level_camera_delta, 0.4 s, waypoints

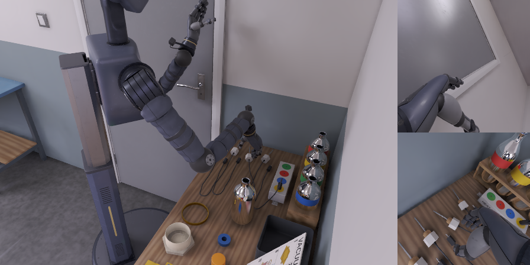R 230 894 1151, -34 89 29, 92 38 -8, 51, tips 15 14 124, 21 80 125, 4 80 125, -13 81 122, -28 83 109. L 38 293 1316, 77 -64 -4, 34 47 -82, 96, tips 15 12 123, 21 -106 124, 4 -106 125, -13 -107 122, -28 -104 102. Base. Camera 987, 0 57 82, 100 0 0

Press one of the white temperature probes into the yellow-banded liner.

R505504505500500500501t500500500i500500500m500500500r500500500l500500500 L499500500499500501500 B500500500
